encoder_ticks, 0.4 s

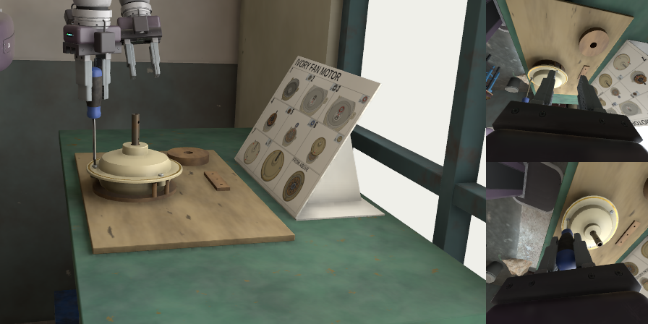R joints -40 11 39 111 -1 18 99, 288 0 1022, 1 0 -100, 85 53 0, 27. L joints 23 4 73 65 35 50 -139, 418 233 1029, 8 -44 -89, 100 0 9, 42. Torso joints 838. Base. Camera 199 -1208 1238, 29 92 -27, 96 -29 6
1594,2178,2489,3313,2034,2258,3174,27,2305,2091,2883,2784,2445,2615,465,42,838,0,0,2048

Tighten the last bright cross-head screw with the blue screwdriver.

1593,2182,2492,3312,2055,2254,3719,0,2305,2091,2882,2784,2444,2616,465,42,837,0,0,2048
